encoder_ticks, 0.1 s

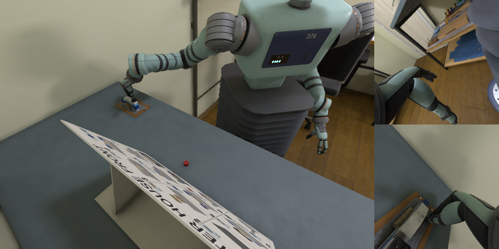R joints -40 18 66 128 73 -138 135, -29 -608 823, 0 -2 -100, -71 -71 1, 0, tips 12 32 106, 15 40 104, 5 38 55. L joints -42 14 -13 120 5 -33 20, 174 252 570, -1 0 -100, -100 0 1, 81, tips 13 10 103, 18 -89 104, 3 -90 105. Torso joints 177. Base. Camera 692 -418 1286, -73 6 -68, 12 99 -4
1592,2250,2803,3508,2877,473,3590,0,12,32,106,15,40,104,5,38,55,1569,2206,1902,3410,2107,1675,2281,81,13,10,103,18,-89,104,3,-90,105,177,0,0,2048

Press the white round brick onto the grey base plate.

1592,2249,2801,3509,2886,468,3594,0,14,44,102,16,35,103,5,37,56,1568,2206,1902,3411,2106,1675,2281,81,13,10,103,18,-89,104,3,-90,105,176,0,0,2048
